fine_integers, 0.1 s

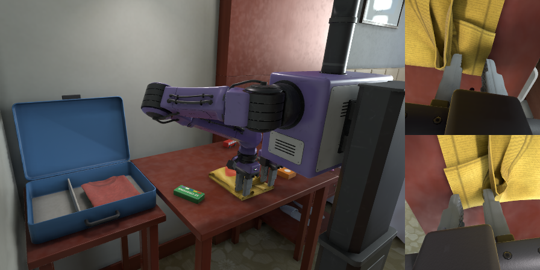R 259 -42 92, 3 0 -100, 100 0 3, 28. L 255 94 93, 4 0 -100, -100 0 -4, 28. Base. Camera -354 710 587, 78 -54 -32, -56 -83 4
25879,-4195,9170,22007,22076,379,2830,25517,9425,9289,-22090,21997,-428,2831,0,0,0

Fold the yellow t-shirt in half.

25413,-4259,9161,22149,22218,112,2832,25070,9460,9179,-22254,22161,-15,2830,23,0,-2
